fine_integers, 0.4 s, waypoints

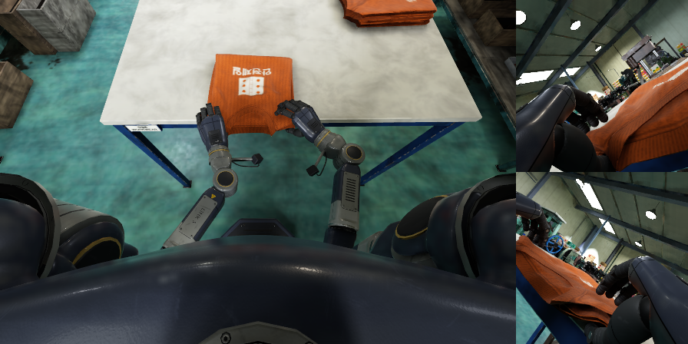R 481 -79 818, 56 57 -60, 42 42 80, 42, tips 15 20 124, 21 75 125, 4 79 125, -13 74 121, -28 76 109. L 482 134 818, 77 21 -60, -58 -16 -80, 42, tips 15 -20 124, 21 -76 126, 4 -78 125, -12 -74 122, -28 -76 109. Base. Head 0 69. Camera 88 0 1362, 36 0 -93, 0 -100 0
48055,-7882,81804,9714,23491,11773,4157,1516,2045,12377,2076,7478,12491,401,7926,12488,-1265,7412,12136,-2750,7619,10930,48200,13378,81788,-18356,14055,-6980,4181,1510,-2026,12372,2104,-7594,12571,410,-7820,12528,-1247,-7390,12194,-2773,-7609,10938,0,0,0,4,11999

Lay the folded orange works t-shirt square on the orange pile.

48284,-7785,82012,9935,24105,10890,3284,1514,2367,12375,2083,7234,12514,404,7527,12533,-1264,7316,12163,-2777,7498,10932,48469,13439,81940,-18921,14510,-6484,3741,1514,-2089,12431,2103,-7325,12527,411,-7576,12528,-1247,-7278,12194,-2772,-7488,10935,8,3,0,5,11997
